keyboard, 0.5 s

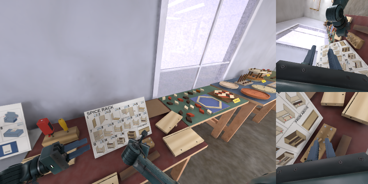R 30 560 340, 29 71 64, 91 0 -41, 19. L -221 383 228, 86 0 52, 1 100 0, 36. Base. Head -11 29. Camera 1431, 0 49 87, 100 0 0

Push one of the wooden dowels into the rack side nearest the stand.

B 13 -2 -1.2
